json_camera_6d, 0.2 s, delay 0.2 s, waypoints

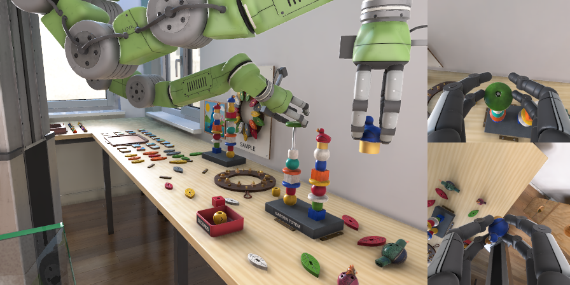R 230 -16 465, -1 98 22, -42 20 -89, 17, tips 18 -15 144, 18 18 145, -18 13 144, -18 -17 145. L 244 -75 937, 71 39 59, 57 19 -80, 28, tips 18 24 145, 18 -20 144, -18 -32 146, -18 32 146. Base. Camera 1191, 1 -98 -22
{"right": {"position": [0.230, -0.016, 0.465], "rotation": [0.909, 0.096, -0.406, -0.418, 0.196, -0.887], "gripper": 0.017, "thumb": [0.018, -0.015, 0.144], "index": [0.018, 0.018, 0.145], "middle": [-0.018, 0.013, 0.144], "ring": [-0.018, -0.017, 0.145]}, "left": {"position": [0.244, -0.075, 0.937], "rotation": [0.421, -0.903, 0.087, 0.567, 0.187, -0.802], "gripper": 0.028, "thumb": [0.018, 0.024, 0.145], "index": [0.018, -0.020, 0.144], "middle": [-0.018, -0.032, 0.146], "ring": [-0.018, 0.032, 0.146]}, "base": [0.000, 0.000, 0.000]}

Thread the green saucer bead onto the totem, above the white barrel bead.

{"right": {"position": [0.230, -0.016, 0.465], "rotation": [0.909, 0.097, -0.406, -0.418, 0.196, -0.887], "gripper": 0.002, "thumb": [0.019, -0.009, 0.142], "index": [0.020, 0.001, 0.138], "middle": [-0.016, 0.007, 0.142], "ring": [-0.016, -0.002, 0.139]}, "left": {"position": [0.243, -0.030, 0.946], "rotation": [0.421, -0.903, 0.087, 0.567, 0.187, -0.802], "gripper": 0.028, "thumb": [0.018, 0.024, 0.145], "index": [0.018, -0.020, 0.144], "middle": [-0.018, -0.019, 0.144], "ring": [-0.018, 0.019, 0.144]}, "base": [0.000, 0.000, 0.000]}
